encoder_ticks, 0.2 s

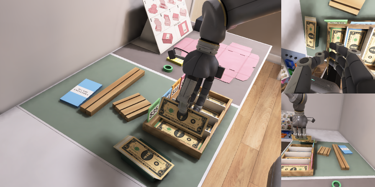R joints 14 4 -9 122 1 73 40, 444 -62 131, 2 33 -94, -7 -94 -33, 0, tips 0 -11 174, 30 11 178, 0 12 177, -30 11 179. Torso joints 599. Camera 330 522 602, 33 -73 -60, -87 -48 10
2204,2091,1950,3434,2058,2883,2507,0,0,-11,174,30,11,178,0,12,177,-30,11,179,599

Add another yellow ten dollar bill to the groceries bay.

2204,2121,1950,3459,2092,2820,2504,0,0,-9,174,30,11,179,0,6,176,-30,11,179,599
